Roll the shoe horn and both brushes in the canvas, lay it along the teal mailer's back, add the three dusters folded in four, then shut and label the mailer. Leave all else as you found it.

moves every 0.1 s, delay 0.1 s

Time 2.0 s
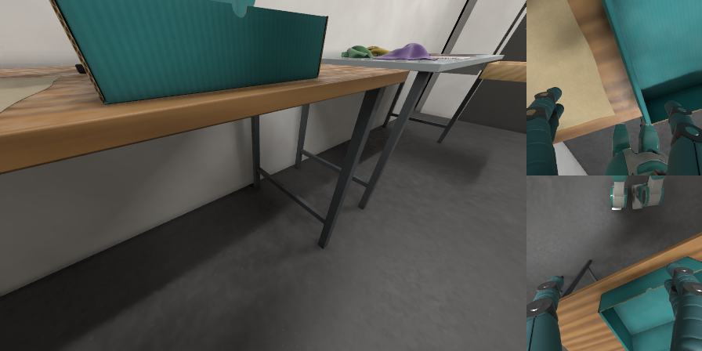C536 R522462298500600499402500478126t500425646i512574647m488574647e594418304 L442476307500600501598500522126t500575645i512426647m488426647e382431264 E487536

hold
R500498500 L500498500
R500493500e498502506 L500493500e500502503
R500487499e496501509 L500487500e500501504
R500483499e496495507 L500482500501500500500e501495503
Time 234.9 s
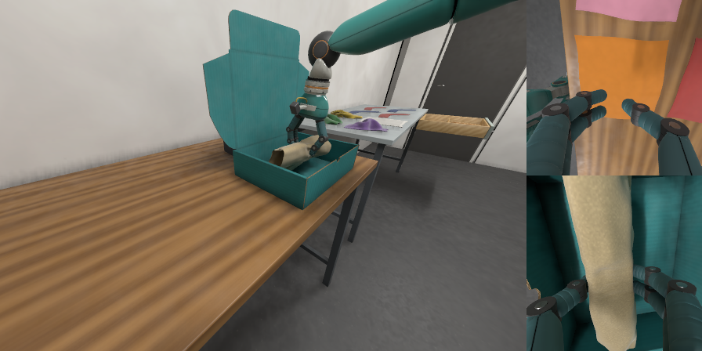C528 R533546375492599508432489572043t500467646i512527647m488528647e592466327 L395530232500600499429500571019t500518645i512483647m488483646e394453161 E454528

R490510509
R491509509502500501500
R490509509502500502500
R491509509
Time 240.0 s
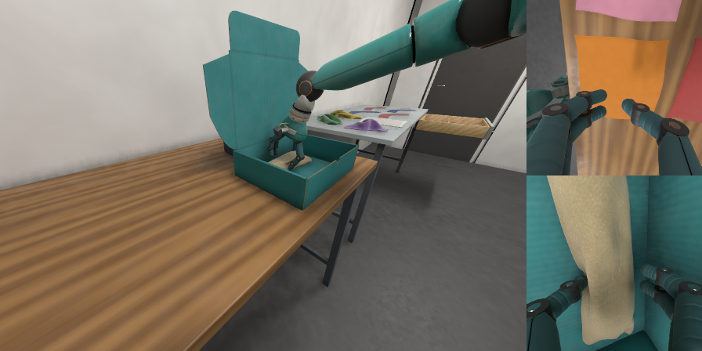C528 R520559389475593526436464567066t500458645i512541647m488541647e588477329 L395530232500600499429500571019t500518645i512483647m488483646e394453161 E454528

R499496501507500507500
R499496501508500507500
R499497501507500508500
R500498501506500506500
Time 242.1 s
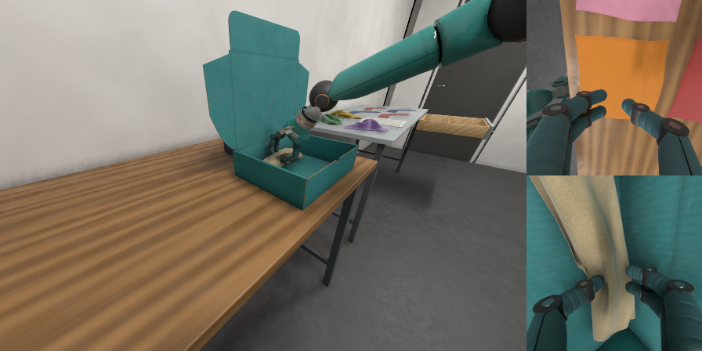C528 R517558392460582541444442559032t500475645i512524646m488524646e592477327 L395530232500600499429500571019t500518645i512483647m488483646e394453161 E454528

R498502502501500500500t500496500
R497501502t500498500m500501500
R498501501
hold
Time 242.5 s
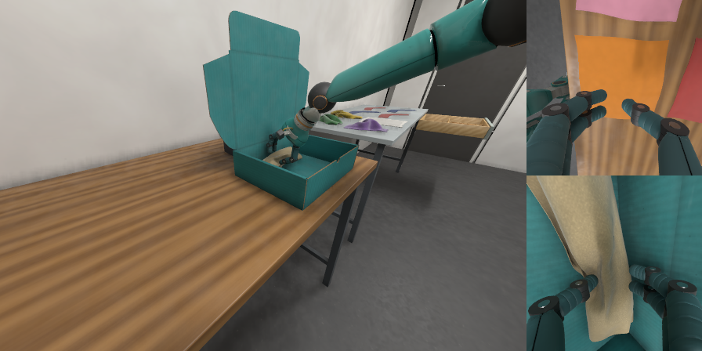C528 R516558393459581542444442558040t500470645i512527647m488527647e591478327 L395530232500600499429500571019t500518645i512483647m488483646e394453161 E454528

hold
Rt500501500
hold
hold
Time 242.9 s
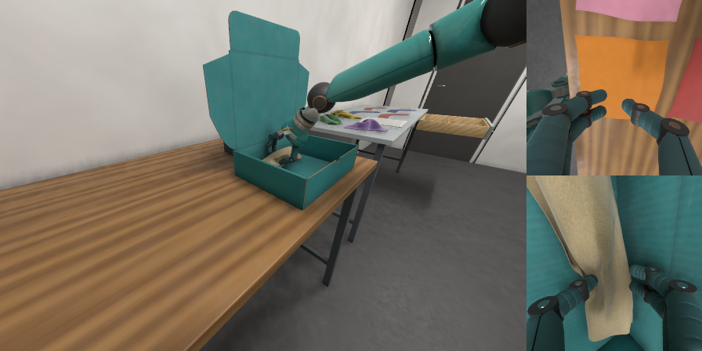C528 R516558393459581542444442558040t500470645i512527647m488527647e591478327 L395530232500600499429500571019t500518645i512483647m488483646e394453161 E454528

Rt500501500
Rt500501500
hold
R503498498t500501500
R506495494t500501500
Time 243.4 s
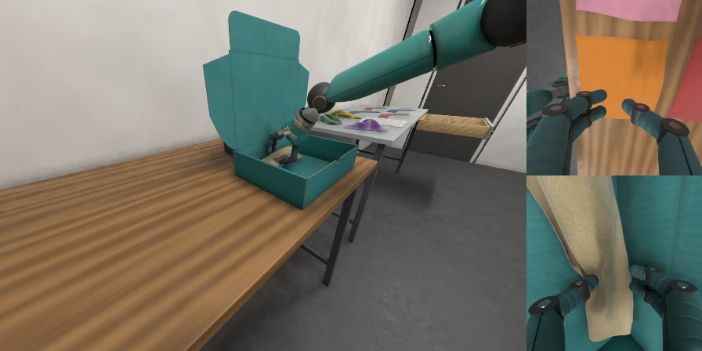C528 R516558393459581542444442558039t500471645i512527647m488527647e591478327 L395530232500600499429500571019t500518645i512483647m488483646e394453161 E454528

R508492491498500499500
R509489489496500497500
R507486488495500495500
R503484487495500495500
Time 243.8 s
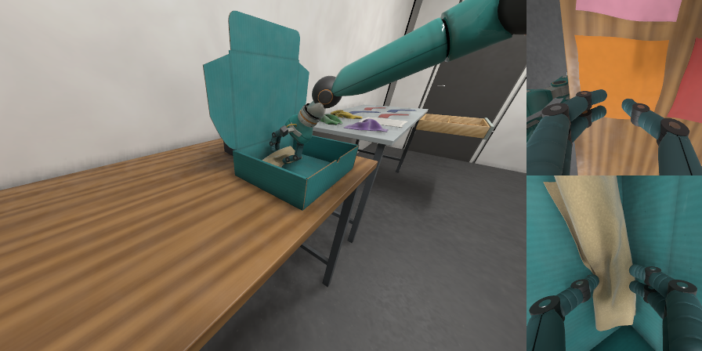C528 R519555390461583539443444560038t500472645i512527647m488527647e595474326 L395530232500600499429500571019t500518645i512483647m488483646e394453161 E454528

R501486489495500496500
R500490492496500497500
R500494496
R500498499
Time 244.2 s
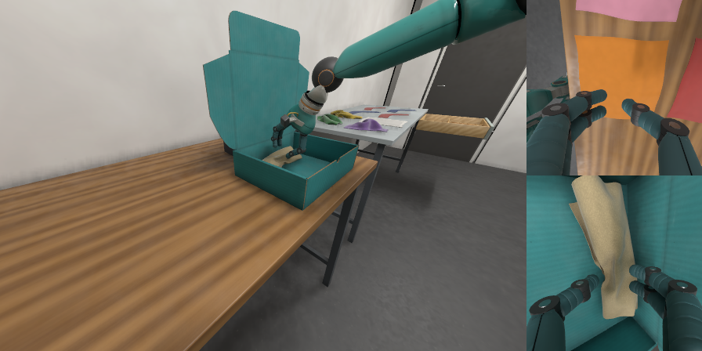C528 R520549385466588534439452564038t500472645i512527647m488527647e596469326 L395530232500600499429500571019t500518645i512483647m488483646e394453161 E454528

hold
hold
R499499499499500499500t500492500i500508500m500508500
R497497497498501498500t500483500i500517500m500517500
R495496494497501497500t500480500i500520500m500520500
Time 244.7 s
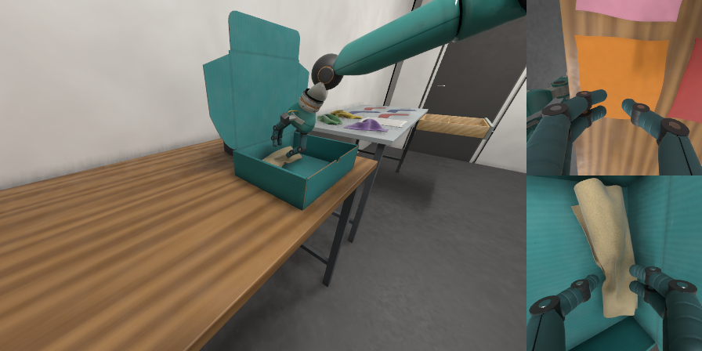C528 R520549384467589533439454564040t500471645i512528647m488528647e595469326 L395530232500600499429500571019t500518645i512483647m488483646e394453161 E454528

R494495491496501496500
R493495489495501496500
R491495488494501495500
R489496487494502495500m500501500
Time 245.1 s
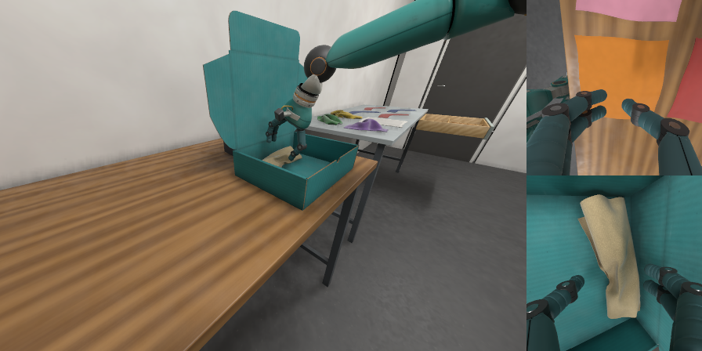C528 R517546380473592527438462568078t500452646i512547647m488547647e592469327 L395530232500600499429500571019t500518645i512483647m488483646e394453161 E454528

R488498487494502495500
R487499486494501494500
R486500486495501494500
R485501486495502495500e482503507
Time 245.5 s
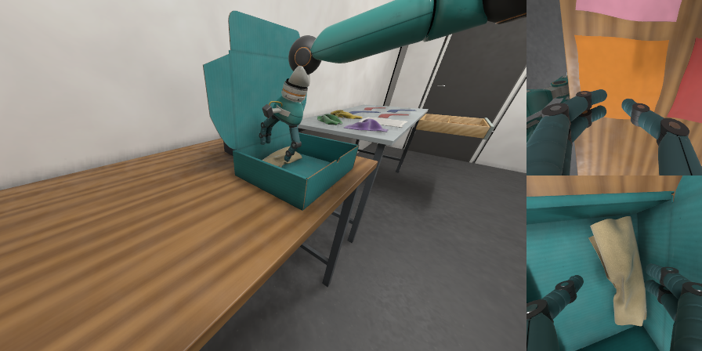C528 R512546374481596519437474573079t500451646i512548647m488548647e585472330 L395530232500600499429500571019t500518645i512483647m488483646e394453161 E454528

R485503487495502496500
R485504488495501496500
R486503489496501497500
R489504491497501497500
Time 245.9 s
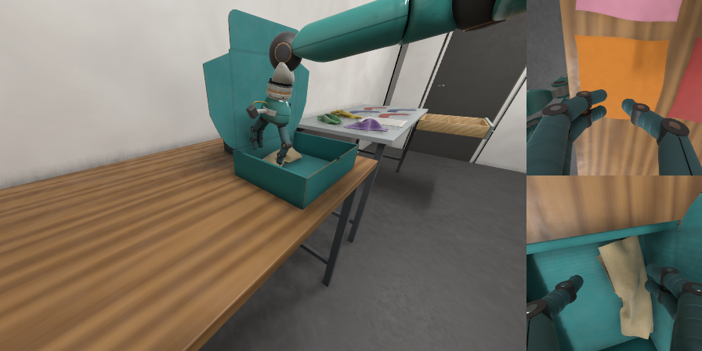C528 R505546368488599512437483576079t500451646i512548647m488548647e578473333 L395530232500600499429500571019t500518645i512483647m488483646e394452160 E454528

R493503494
R497502497499500499500
R499501499
hold
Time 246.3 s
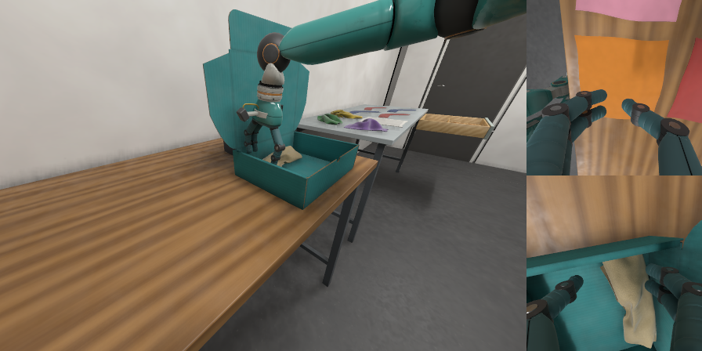C528 R503548366491599510437487577079t500451646i512548647m488548647e575475333 L395530232500600499429500571019t500518645i512483647m488483646e394453161 E454528

hold
R500502499
R499504498500501501500
R498506497500502501500
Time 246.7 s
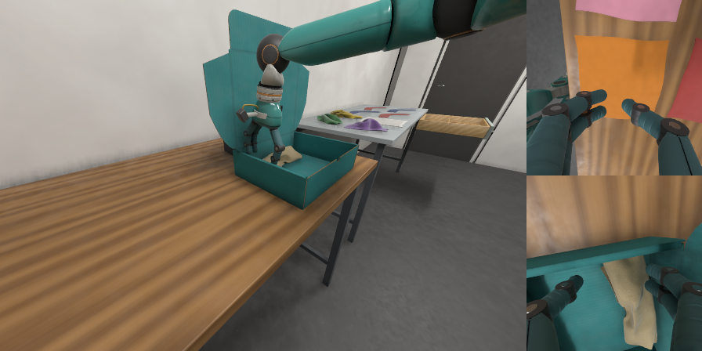C528 R502548366490599510438486577079t500451646i512548647m488548647e575475333 L395530232500600499429500571019t500518645i512483647m488483646e394453161 E454528

R497506497500502500500
R495504496500502500500
R494502494
R493500493
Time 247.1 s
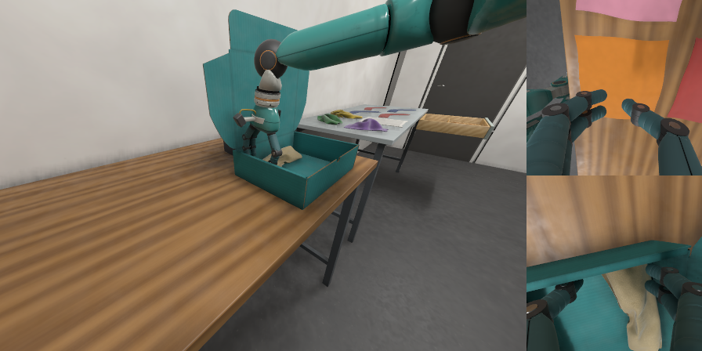C528 R500550364490599510440486579079t500451646i512548647m488548647e574476333 L395530232500600499429500571019t500518645i512483647m488483646e394453161 E454528

R492500492
R492500491
R492500491
R492500492
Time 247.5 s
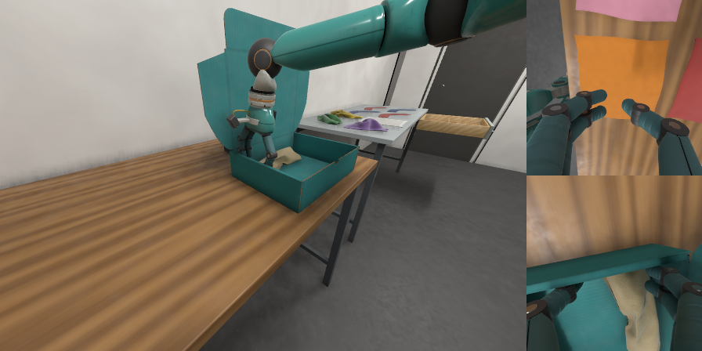C528 R497550360490599510440486578079t500451646i512548647m488548647e572477334 L395530232500600499429500571019t500518645i512483647m488483646e393453160 E454528

R492500492
R492500492
R492500491
R492500492
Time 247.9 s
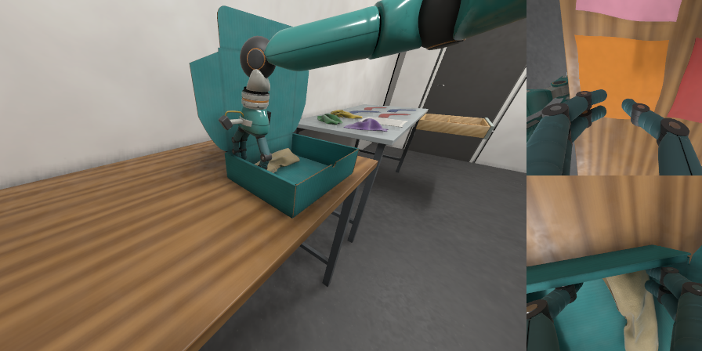C528 R493550357490599510440486579079t500451646i512548647m488548647e570478334 L395530232500600499429500571019t500518645i512483647m488483646e393453160 E454528

R492500492
R492500492
R492500492
R492500492
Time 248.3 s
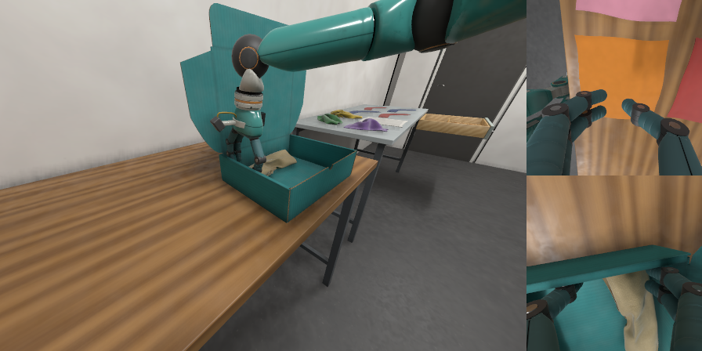C528 R490550353490599510440486579079t500451646i512548647m488548647e567479334 L395530232500600499429500571019t500518645i512483647m488483646e393453160 E454528

R492500492
R493500493
R494500494
R496500495
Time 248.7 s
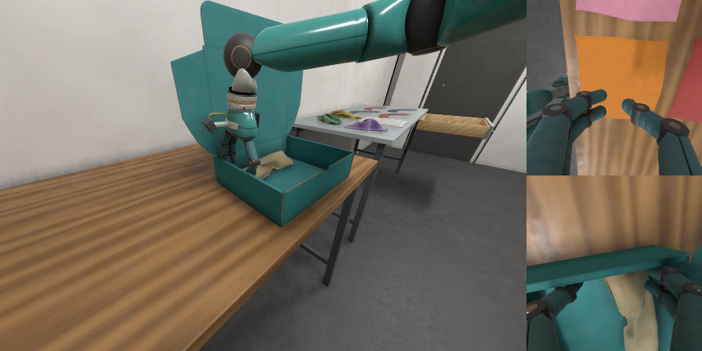C528 R487550350490599510440486579079t500451646i512548647m488548647e565480335 L395530232500600499429500571019t500518645i512483647m488483646e393453161 E454528

R497500497
hold
hold
hold
R498500498
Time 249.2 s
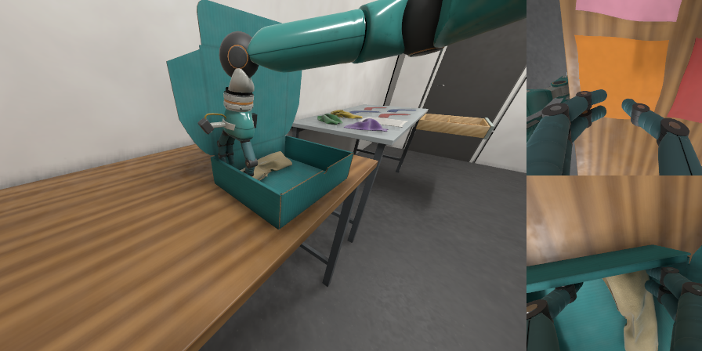C528 R486550350490599510440486579079t500451646i512548647m488548647e564480335 L395530232500600499429500571019t500518645i512483647m488483646e393453161 E454528

R497500497t500501500
R495500495500499500500
R494500494e494498500
R492500492500499500500i500499500
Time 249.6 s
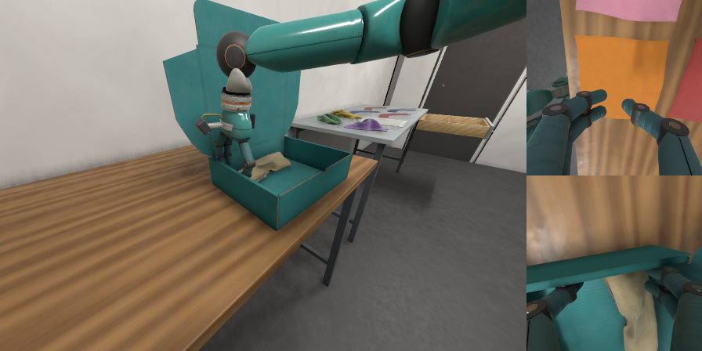C528 R484550348490599510439486578079t500452646i512548647m488548647e563480335 L395530232500600499429500571019t500518645i512483647m488483646e394452160 E454528

R491500492500498500500t500499500
R491501491i500499499
R491501491500499499500
R491501491
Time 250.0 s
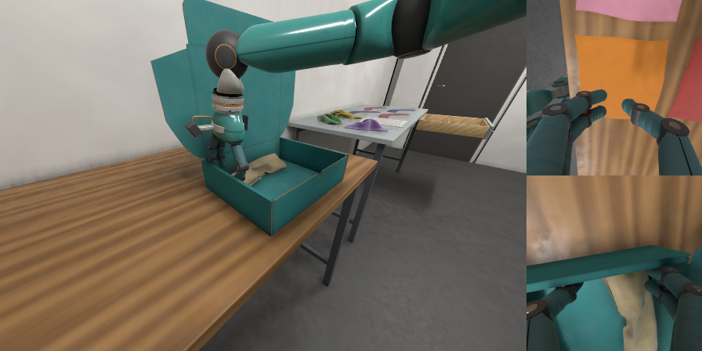C528 R480551344490599510438486577079t500451646i512547646m488548647e559481335 L395530232500600499429500571019t500518645i512483647m488483646e394453161 E454528

R492500492500499500500
R491500491i500500501
R491500491
R491500491
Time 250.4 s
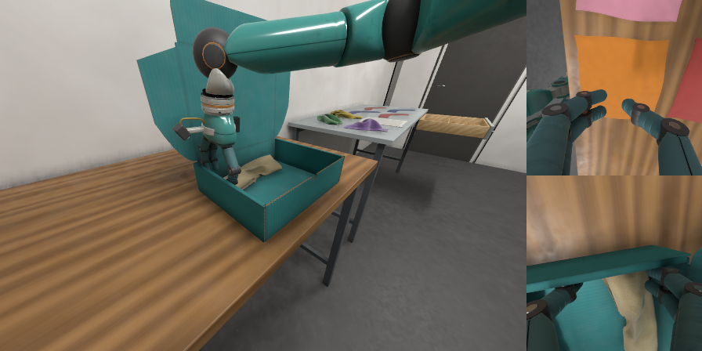C528 R477551341490599510437486576079t500451646i512547646m488548647e556482335 L395530232500600499429500571019t500518645i512483647m488483646e394453161 E454528

R492500492
R492500492
R491500491
R492500492
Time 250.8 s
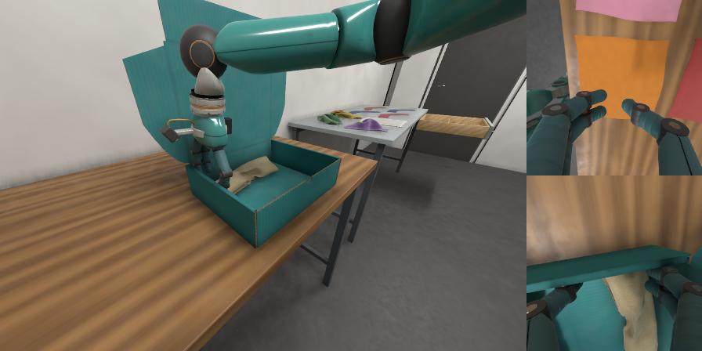C528 R473551337490599510437486576079t500451646i512547647m488548647e552483334 L395530232500600499429500571019t500518645i512483647m488483646e394453161 E454528

R493500494i500501500
R495500495
R497500496
R498500498
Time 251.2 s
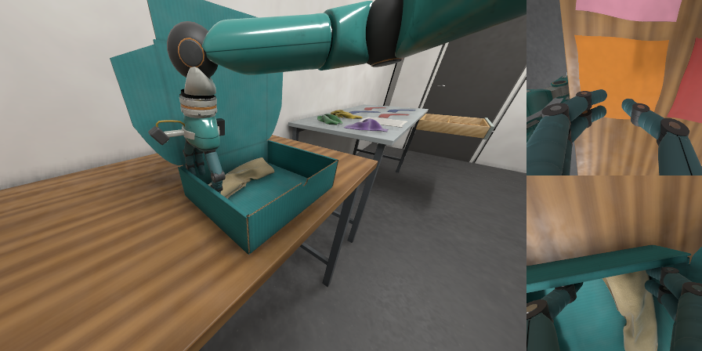C528 R470551334490599510437486577080t500451646i512548647m488548647e550484334 L395530232500600499429500571019t500518645i512483647m488483646e394453161 E454528

hold
hold
hold
E509501
E532505
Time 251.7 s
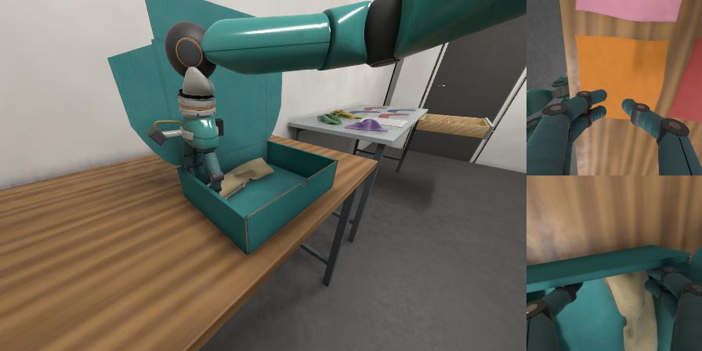C528 R470551334490599510437486576080t500451646i512548647m488548647e549484334 L395530232500600499429500571019t500518645i512483647m488483646e394453161 E454528

E565510
E596515
E617518
E623519
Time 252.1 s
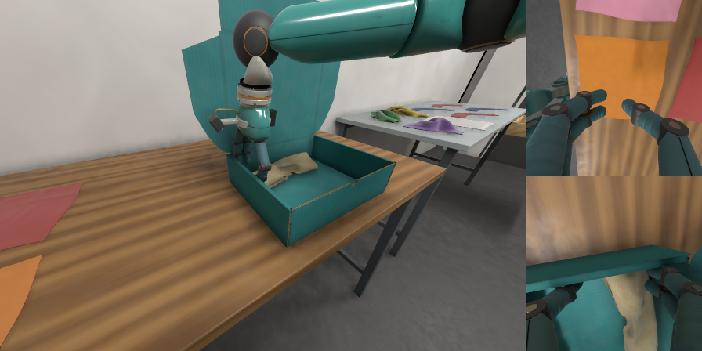C531 R493547343492599511454486588080t500451646i512548647m488548647e570480326 L397527259500600499446500584019t500518645i512483647m488483646e381449189 E475531

Ri500499500 E612517
E585513
hold
hold
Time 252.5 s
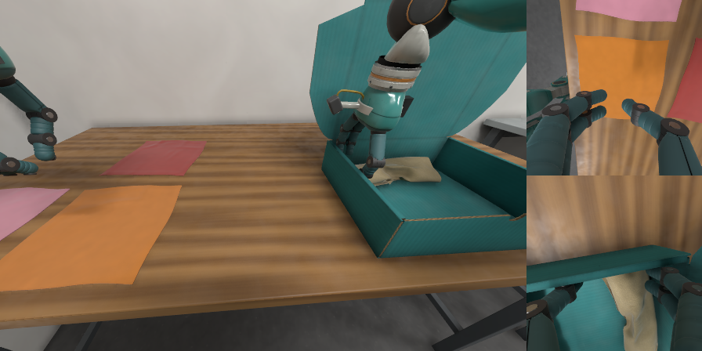C534 R551550331499599514502486599079t500451646i512547647m488548647e610483279 L427529303499600500493500600019t500518645i512483647m488483646e379452249 E498535

hold
Ri500501500
hold
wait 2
R503493498500498499500t500506500i500494500m500494500 L503500499t500505500i500495500m500495500
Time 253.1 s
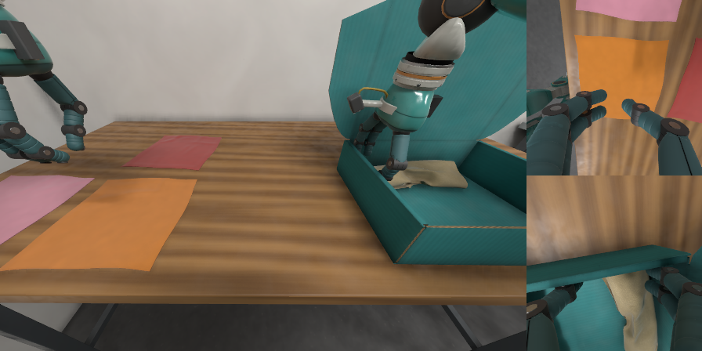C535 R553542323500599514510486599080t500451646i512548647m488548647e609475267 L427522304499600500500500600019t500518645i512483647m488483646e376444254 E500535

R506485495500496499500t500512500i500488500m500488500 L506500498
R508480493500494499500i500488500 L509499497
R507479491500491499500t500509500i500488500m500488500 L511499497
R504480491499487498500t500511500i500488500m500488500 L510500497
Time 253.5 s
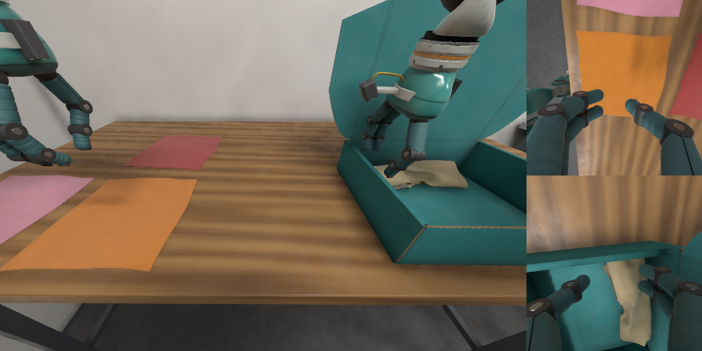C535 R556536320500599514502486599059t500461646i512538647m488538647e611472265 L430522303499600500500500600028t500523645i512478647m488478646e377444255 E500535

R501484490499485498500t500511500i500488500m500488500 L509500497
R498487490498484498500t500512500i500489500m500490500e504488498 L509500498
R498489491498484498500t500509498i500493498m500492498 L508501498
R497490491498484498500t500503500i500497500m500497500 L507501498
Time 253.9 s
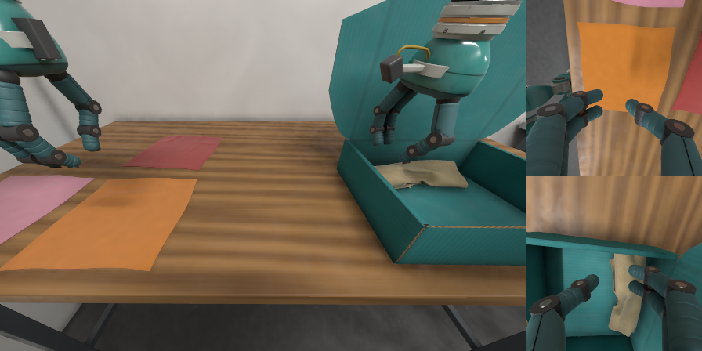C535 R556528315500599512476489596032t500475645i512524646m488524647e614466263 L435522302499600500500500600028t500523645i512478647m488478646e378445258 E500535

R497491491498485498500t500506498i500495499m500495499 L506500499
R497492491499484498500t500513496i500490498m500490498 L506501499
R496494492499484499500t500502500i500499500m500498500 L506502498
R496496492498484499500t500496502i500503501m500503501 L506502498
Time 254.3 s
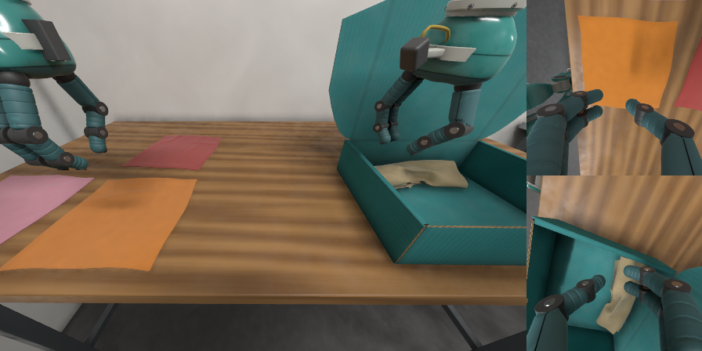C535 R554525312499600510453491588016t500484643i512517645m488517645e614464263 L438522301499600500500500600028t500523645i512478647m488478646e380445259 E500535

R496498492498484498500 L505501498
R496499493498484498500 L506501498
R495499493499484499500 L507501498
R494500493499484499500 L507501498
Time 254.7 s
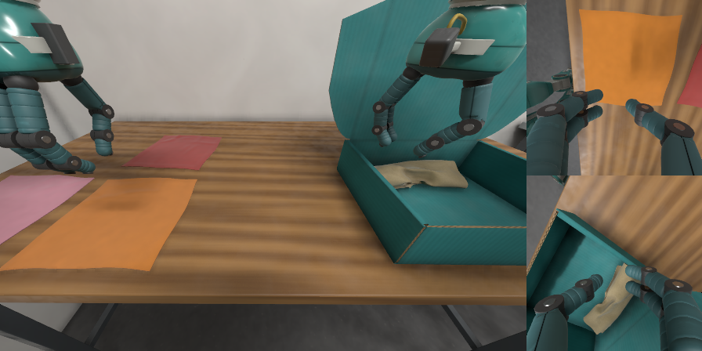C535 R552524309500600507435494576029t500477646i512522646m488522647e614463263 L440523300499600500500500600028t500523645i512478647m488478646e380445260 E500535

R494500493499484499500 L507501498
R493500494499484499500 L507502498
R493500494499485499500 L506502498
R492500494499484499500 L506502498
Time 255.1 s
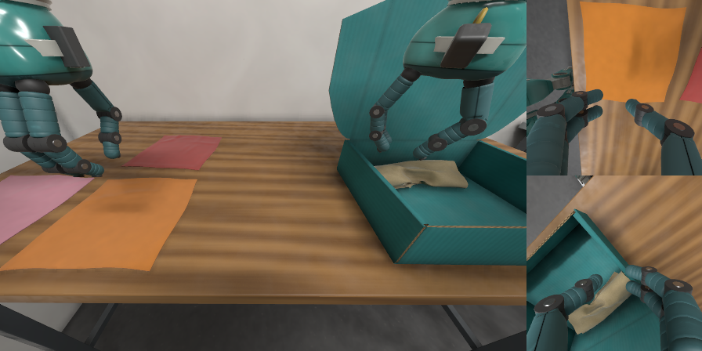C535 R549524305499600506417496555029t500476646i512522647m488522647e613464264 L443523299499600500500500600028t500523645i512478647m488478646e382446262 E500535

R491500494499484499500 L507501497
R491500494499484500500 L507501497
R491500494499484500500 L507502498
R490500494499484499500e495497504 L507502498
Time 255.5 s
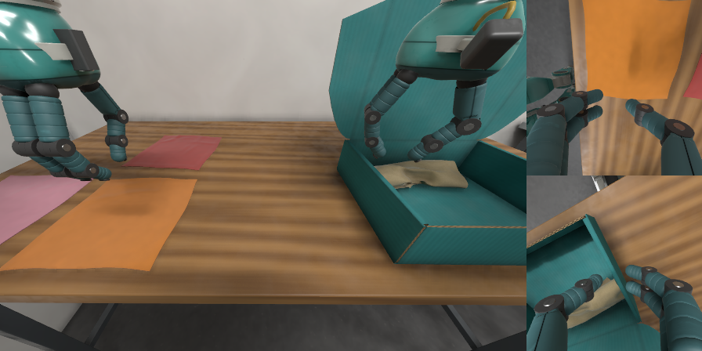C535 R545524302499600504405498533029t500476646i512522647m488522647e611464266 L446524298499600500500500600028t500523645i512478647m488478646e384446264 E500535

R490500494499484499500 L506502498
R489500495500484500500 L506502497
R489501494499484500500 L507503497
R489500495499484499500 L507502498
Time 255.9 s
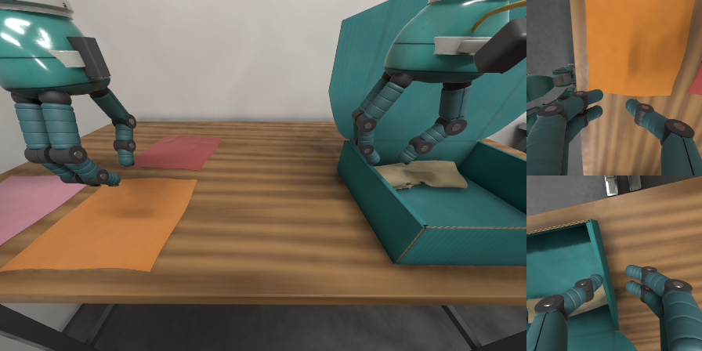C535 R540524300499600503400498508029t500476646i512522647m488522647e609464268 L449525297499600500500500600028t500523645i512478647m488478646e386447265 E500535

R489500495499484499500 L507501498
R489500495499484499500 L507501498
R490500495499484499500 L507502498
R490500496499484500500 L507502498
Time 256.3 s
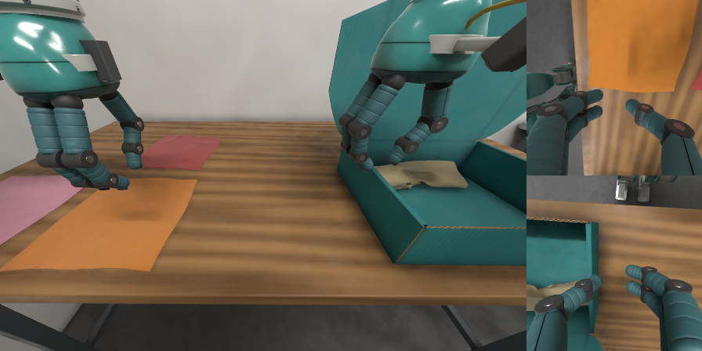C535 R536524298500600501401500483029t500476646i512522647m488522647e605465271 L452526296499600500500500600028t500523645i512478647m488478646e387448267 E500535

R490500496500484500500 L507502497
R490500496500484499500 L507501497
R490500496500484499500 L507501498
R490501496500484500500 L507502498
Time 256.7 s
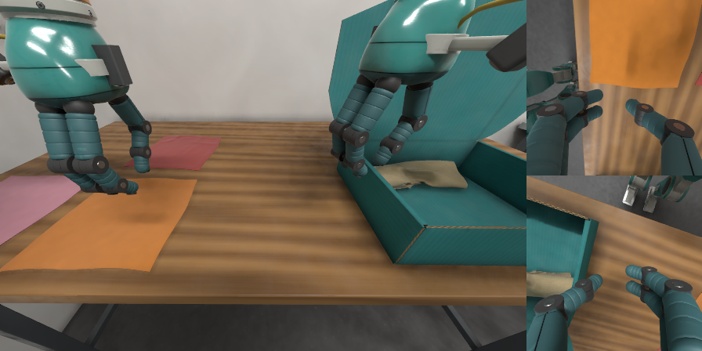C535 R531524296500600501408500460029t500476646i512522647m488522647e602465273 L456527295499600500500500600028t500523645i512478647m488478646e389448269 E500535

R490501495500484500500 L508502498e505498504
R490501496500484500500 L508502498e505498504
R490502496500484500500 L507501498e505500504
R490503496499484500500 L507502497e504501504
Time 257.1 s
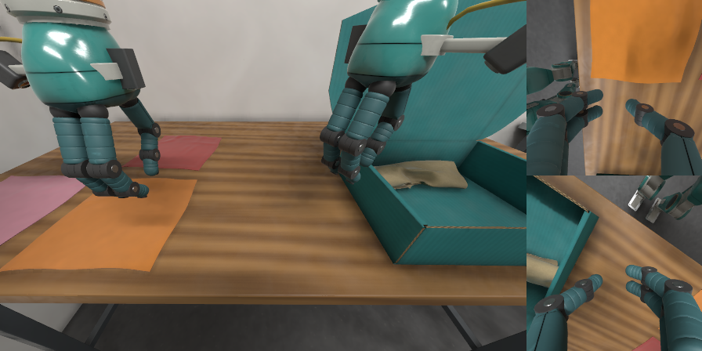C535 R527525294500600501421500438029t500476646i512522647m488522647e598466275 L459527294500600500500500600028t500523645i512478647m488478646e392448271 E500535

R490503496500484500500 L508502497
R489503496500484500500 L508502498
R489503496500484500500 L508501498
R490503497500484500500 L507501498
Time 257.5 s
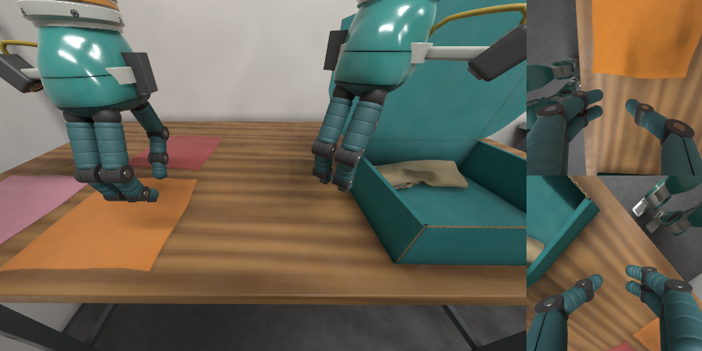C535 R522526292500600500439500421029t500476646i512522647m488522647e595467277 L462528293499600500500500600028t500523645i512478647m488478646e394448273 E500535

R490504497500484500500 L507502498
R490505497500484500500 L508502498
R489505497500484500500 L508502498
R489504497500484500500 L508501498
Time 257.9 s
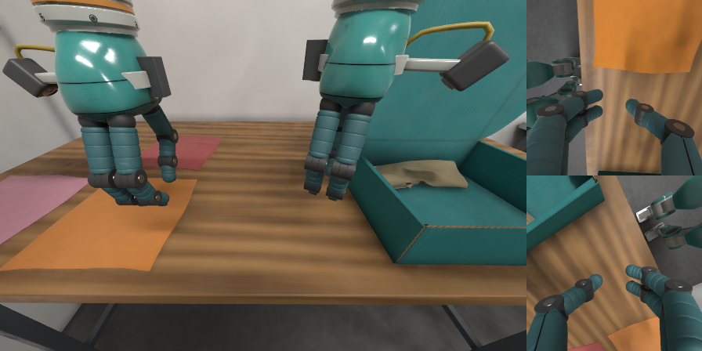C535 R518528291500600500460500408029t500476646i512522647m488522647e591468279 L466529292499600500500500600028t500523645i512478647m488478646e397449274 E500535

R489504496500484500500 L508501498
R490505497500485500500 L508502498
R490505497500485500500 L508502497
R491505498500486500500e491499504 L507501498
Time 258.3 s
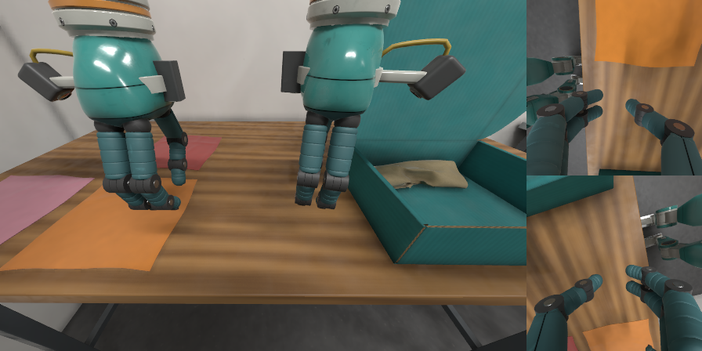C535 R513530290500600500483500401029t500476646i512522647m488522647e587469281 L469530291499600500500500600028t500523645i512478647m488478646e400450276 E500535

R492504498500487500500 L506501499
R494502499500490500500 L505501499
R496502499500494500500 L504500499
R497501499500497500500
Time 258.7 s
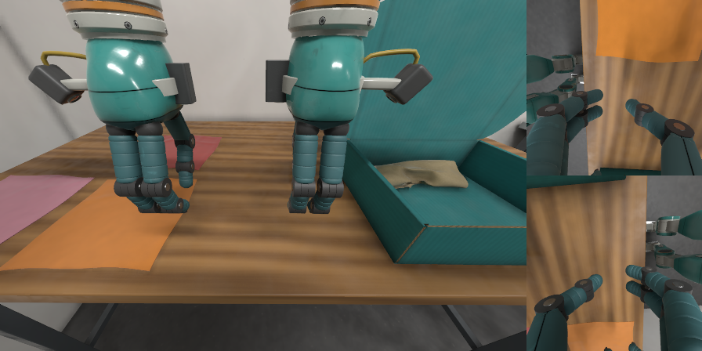C535 R514532291500600500498500400029t500476646i512522647m488522647e588469283 L476530292500600500501500600028t500523645i512478647m488478646e406451279 E500535

R499501500
hold
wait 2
B501502500
B502507500
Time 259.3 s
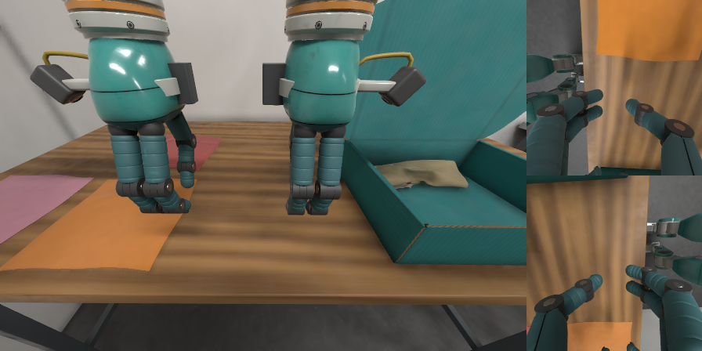C535 R514532291500600500499500400029t500476646i512522647m488522647e587470283 L476530292500600500501500600028t500523645i512478647m488478646e406451280 E500535

B503512500
B504517500
B506521500
B507525500
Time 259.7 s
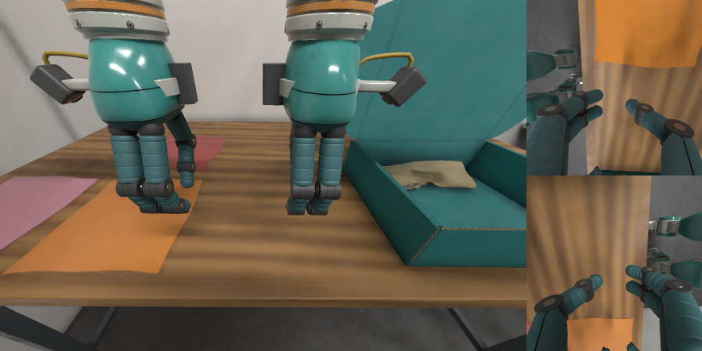C535 R510539291500600500499500400029t500476646i512522647m488522647e583477285 L472537293499600500500500600028t500523645i512478647m488478646e401458280 E500535

B508528500
R499500500 B509530499
B509533499
B509535500
